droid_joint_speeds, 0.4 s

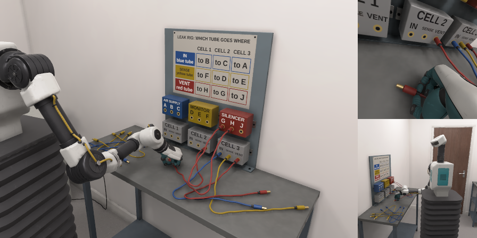R joints -3 28 92 2 -58 64, 442 -446 -5, 18 15 -97, 63 -78 0, 0, tips 18 35 106, 19 55 108, 7 44 67, -10 40 60, -21 40 54. Torso joints 442. Base. Camera -539 -893 636, 86 36 -36, 39 -92 1

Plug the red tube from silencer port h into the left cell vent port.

[0.00, 0.03, 0.16, -0.04, -0.17, 0.15, 1.00, 0.002, 0.006, -0.003, 0.004, -0.009, -0.005, 0.000, 0.001, -0.007, -0.001, 0.003, -0.007, -0.001, 0.003, -0.006, 0.000, 0.000, 0.000, 0.000]
